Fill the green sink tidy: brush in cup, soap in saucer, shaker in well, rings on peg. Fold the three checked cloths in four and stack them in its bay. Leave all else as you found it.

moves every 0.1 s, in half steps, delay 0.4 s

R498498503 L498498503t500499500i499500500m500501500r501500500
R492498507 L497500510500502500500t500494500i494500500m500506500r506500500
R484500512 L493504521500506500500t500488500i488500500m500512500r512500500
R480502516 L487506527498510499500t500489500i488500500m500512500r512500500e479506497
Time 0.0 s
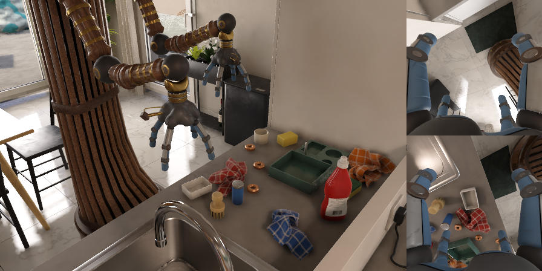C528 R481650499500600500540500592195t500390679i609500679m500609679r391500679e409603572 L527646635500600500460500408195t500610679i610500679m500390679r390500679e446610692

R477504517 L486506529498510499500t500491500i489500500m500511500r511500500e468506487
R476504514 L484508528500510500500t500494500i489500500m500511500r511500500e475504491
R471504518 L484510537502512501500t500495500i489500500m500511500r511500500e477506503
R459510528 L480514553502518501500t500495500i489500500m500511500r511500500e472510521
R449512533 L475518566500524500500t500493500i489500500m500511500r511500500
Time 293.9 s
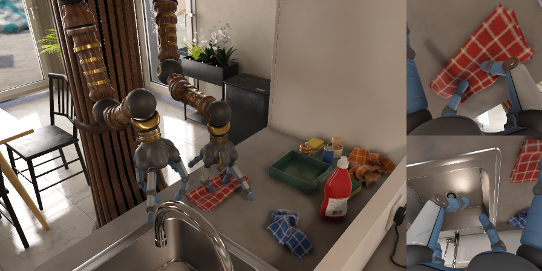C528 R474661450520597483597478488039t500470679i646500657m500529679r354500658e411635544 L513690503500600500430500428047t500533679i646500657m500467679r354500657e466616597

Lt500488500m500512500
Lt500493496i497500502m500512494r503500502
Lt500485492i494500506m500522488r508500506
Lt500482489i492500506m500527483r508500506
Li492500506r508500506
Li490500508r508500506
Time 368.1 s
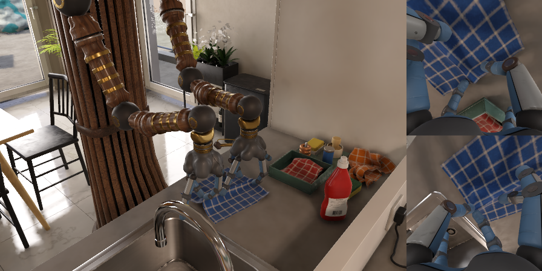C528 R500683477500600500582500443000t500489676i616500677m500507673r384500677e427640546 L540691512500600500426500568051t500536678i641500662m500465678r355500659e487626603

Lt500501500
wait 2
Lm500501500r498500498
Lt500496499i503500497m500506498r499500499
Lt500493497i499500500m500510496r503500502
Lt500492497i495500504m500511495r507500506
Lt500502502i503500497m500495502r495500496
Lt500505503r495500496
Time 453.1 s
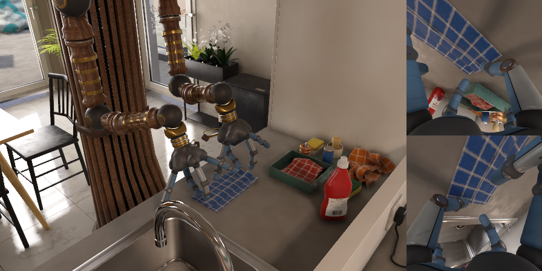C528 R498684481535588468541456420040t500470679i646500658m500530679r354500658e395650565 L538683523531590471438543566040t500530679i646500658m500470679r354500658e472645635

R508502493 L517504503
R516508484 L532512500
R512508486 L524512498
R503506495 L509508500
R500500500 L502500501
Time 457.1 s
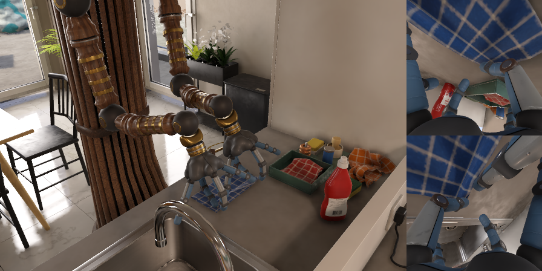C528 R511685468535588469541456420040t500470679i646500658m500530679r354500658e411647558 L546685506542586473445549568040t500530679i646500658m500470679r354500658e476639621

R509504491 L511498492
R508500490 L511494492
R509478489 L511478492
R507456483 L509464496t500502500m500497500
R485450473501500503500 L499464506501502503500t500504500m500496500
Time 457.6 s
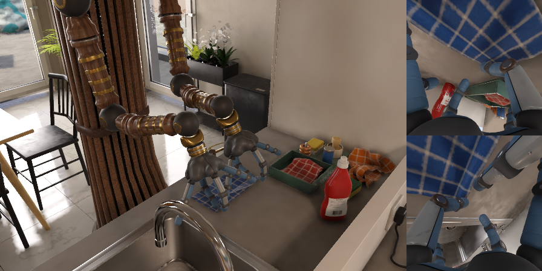C528 R512685468535588469541456420040t500470679i646500658m500530679r354500658e412647557 L547685506542586473445549568040t500530679i646500658m500470679r354500658e476639620

R460454461504500505500e527490481 L490470517504504505500
R449454456506500506500 L487474523505504507500
R448458457505498507500 L486476522506504510500
R445464460503492511500 L485480519504496514500e497492485
R442472468500484512500 L482482515502486517500
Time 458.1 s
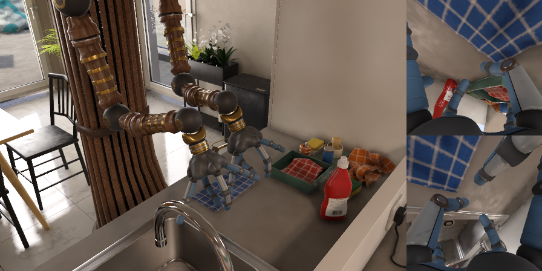C528 R513679462534589469541456420040t500470679i646500658m500530679r354500658e417645554 L549679504541587473445548568044t500532679i646500658m500468679r354500658e478637617

R440476471498478512500 L481482514501482519500
R440476471498478512500 L482482515501482519500
R443474471499478513500 L482484515503484520500
R446476474499478513500 L483484514503482520500
R460484489497476510500 L483490506500478516500
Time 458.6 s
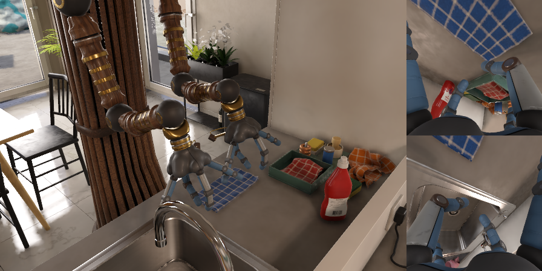C528 R496668450529592474552463423040t500470679i646500658m500530679r354500658e420643546 L544673509531592477436538567048t500534679i646500658m500466679r354500658e477636616

R476492507495472509500 L484496500500474512500
R482494515494470510500 L484498500501470510500
R485492515494470510500 L484496500501470510500
R485492515497468510500 L485498498501472510500
R485494515497468510500 L485500498501472510500
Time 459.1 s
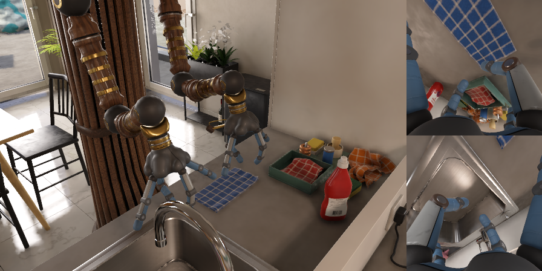C528 R483663443525594478570467437040t500470679i646500658m500530679r354500658e420642542 L539670512520596482421527555048t500534679i646500658m500466679r354500658e478635612

R485494515495470509500 L482498499501472510500
R482494515495470509500 L484496500501472510500
R482494515495470509500 L484498500501472510500
R485494515495472509500 L484498500501474510500
R492494510497482505500 L490498501500484504500
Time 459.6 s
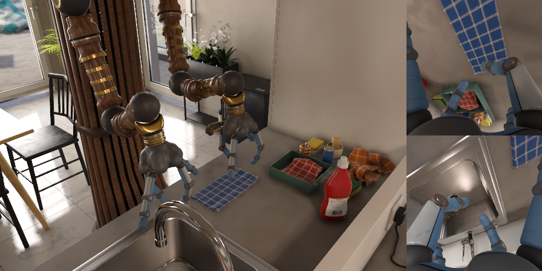C528 R477662447522596481590473466040t500470679i646500658m500530679r354500658e417643542 L534670511514598488406517528048t500534679i646500658m500466679r354500658e476631606

hold
hold
hold
L494506499501486503500
L490512494502472505500
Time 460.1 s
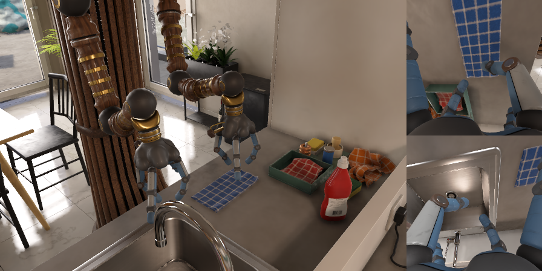C528 R474661450520596482597478489040t500470679i646500658m500530679r354500658e415643542 L531670510509599492401510508048t500534679i646500658m500466679r354500658e475630604

L486514492502468505500
L485514494501468503500
L485514494501468503500
L485514494500466504500
L486514492500466504500
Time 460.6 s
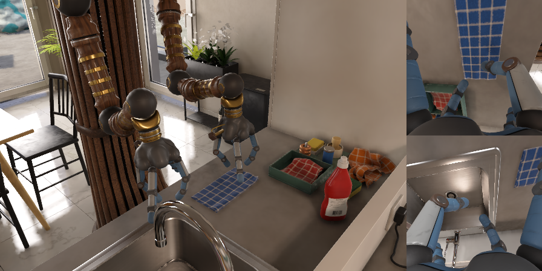C528 R474661450520596482597478489040t500470679i646500658m500530679r354500658e416643542 L529672510508599493400508497048t500534679i646500658m500466679r354500658e474629602

L488516493503468504500
L487514495503468504500
L485514494500468504500
L485514494500468504500
L488514493500468504500
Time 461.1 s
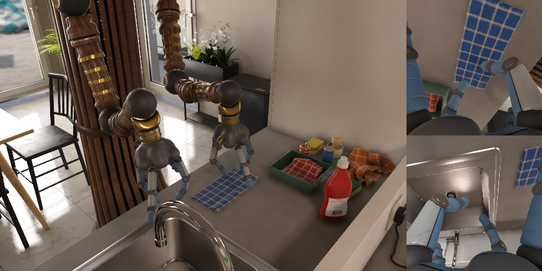C528 R474661450520596482597478488040t500470679i646500658m500530679r354500658e416643542 L525676507506600497407504465048t500534679i646500658m500466679r354500658e472627599

L488514493500468504500
L487512495501470503500
L490506497499482502500
hold
L500498504500500500500
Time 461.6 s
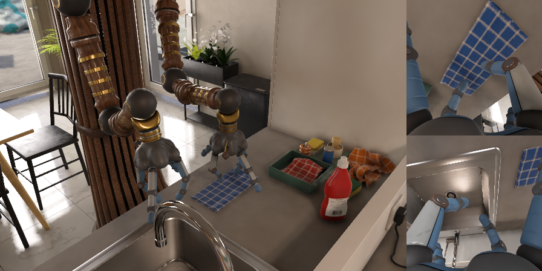C528 R474661450520596482597478488040t500470679i646500658m500530679r354500658e416643542 L522681504502600500422501437048t500534679i646500658m500466679r354500658e470624595

hold
L500500504
L498510503
L499518502
L501522503
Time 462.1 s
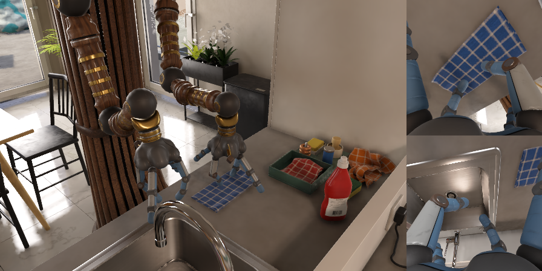C528 R474661450520596482597478488040t500470679i646500658m500530679r354500658e416643542 L520683503500600500433500426048t500534679i646500658m500466679r354500658e469623594

L500520504
L500514504
L501506503
L499504502
L498504503
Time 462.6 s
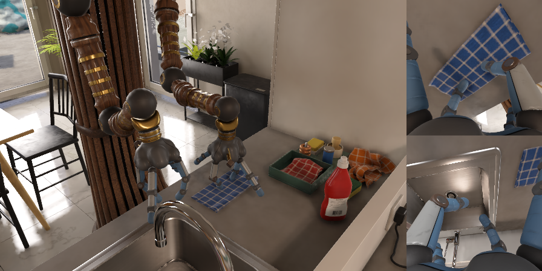C528 R474661450520596482597478488040t500470679i646500658m500530679r354500658e416643542 L520687503500600500432500426048t500534679i646500658m500466679r354500658e469623594

L498504503
L501504503
L501502503
hold
hold
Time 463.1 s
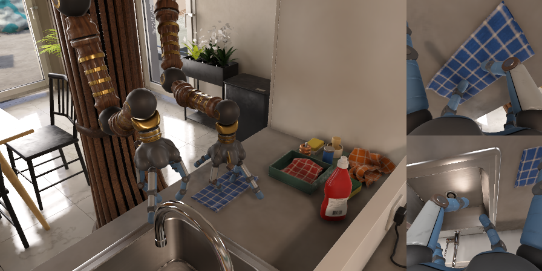C528 R474661450520596482597478488040t500470679i646500658m500530679r354500658e416643542 L520690503500600500432500426048t500534679i646500658m500466679r354500658e469624595

Lt500494500m500505500
Lt500488500m500511500
Lt500488500m500512500
Lt500489500m500512500
Lt500495500m500505500
Lt500497500m500505500
Lt500493497i498500502m500510495r502500502
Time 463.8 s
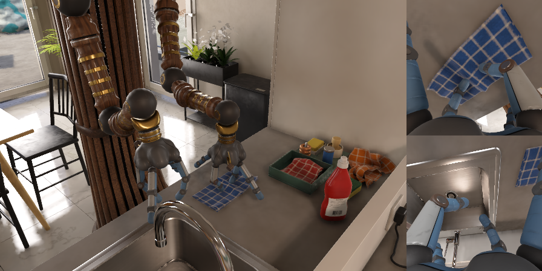C528 R474661450520596482597478488040t500470679i646500658m500530679r354500658e416643542 L520690503500600500432500426033t500525679i646500658m500473679r354500658e469624595

Lt500487493i494500505m500520489r508500506
Lt500485491i493500506m500521487
Lt500492496i492500506m500511494r508500506
Lt500495497i492500506m500506496r508500506
Lt500497498i492500506m500505497r508500505
